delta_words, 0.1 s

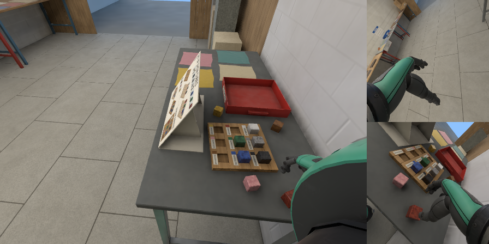R 359 502 261, 0 100 -1, -22 1 98, 64, tips 15 7 124, 24 86 125, 7 87 125, -10 40 66, -22 39 59. L -578 240 106, 0 100 0, 42 0 -91, 96, tips 15 12 123, 21 -106 124, 4 -106 125, -13 -107 122, -28 -104 102. Base. Head -25 42. Camera 592, 1 69 72, 100 -1 0

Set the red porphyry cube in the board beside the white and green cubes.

R right 8 down 1 near 13 ccw 2 open 1t500500500i500500500m500500500r500500500l500500500 L right 0 B500500500
